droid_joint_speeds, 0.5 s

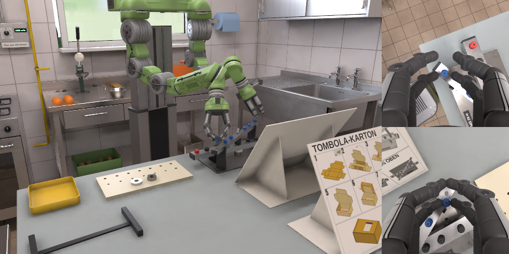R joints -9 2 55 52 123 108 -79, 640 -203 154, 38 -32 -87, -64 -77 0, 0, tips 18 -5 146, 18 8 146, -18 15 146, -18 -13 146. L joints -19 -21 74 57 107 124 -67, 529 172 159, 29 41 -86, 82 -57 0, 21, tips 18 18 146, 18 -19 147, -18 -18 147, -18 18 147. Torso joints 848. Base. Camera 1433 -992 554, -73 61 -31, 64 77 -1

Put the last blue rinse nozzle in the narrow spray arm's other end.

[0.05, 0.09, -0.08, -0.06, 0.06, -0.09, 0.02, 1.00, 0.000, 0.000, 0.000, 0.000, 0.000, 0.000, 0.000, 0.000, 0.000, 0.000, 0.000, 0.000, 0.00, 0.00, 0.00, 0.00, 0.00, 0.00, 0.00, 0.83, 0.000, 0.000, 0.000, 0.000, 0.000, 0.000, 0.000, 0.000, 0.000, 0.000, 0.000, 0.000, 0.000, 0.000, 0.000, 0.000]
